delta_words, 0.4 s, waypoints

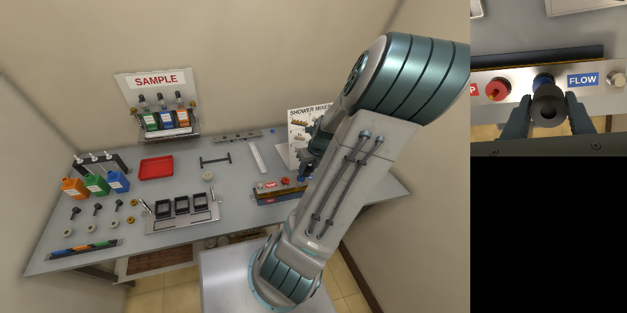R 290 588 441, 1 100 0, 98 -1 20, 39. Base. Head -12 49. Camera 736, 0 75 66, 100 0 0

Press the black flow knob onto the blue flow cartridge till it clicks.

R left 8 down 3 tipaway 0 close 10 B500500500
